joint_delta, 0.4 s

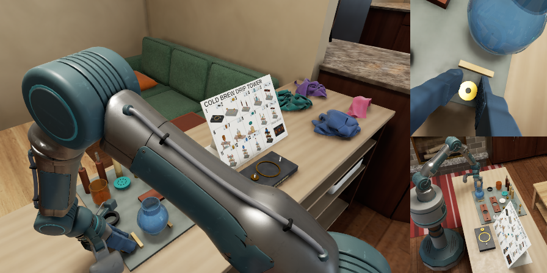R joints -37 53 101 -33 49 -43, 471 198 28, 1 -51 -86, -95 -26 15, 26. Torso joints 229. Base. Camera -33 223 713, 73 -39 -56, -47 -88 0

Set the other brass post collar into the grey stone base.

R504430527514533471494 B500500500
